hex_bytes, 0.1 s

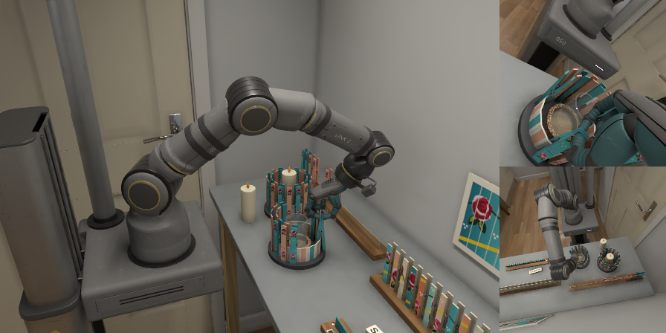R 162 530 813, 0 100 0, -97 0 23, 0, tips 15 31 90, 16 47 92, 6 38 53. Base. Camera 634, -1 43 90, 100 2 0

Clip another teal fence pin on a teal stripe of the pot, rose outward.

801803805800800800FFF800800800800800800800800800800800800
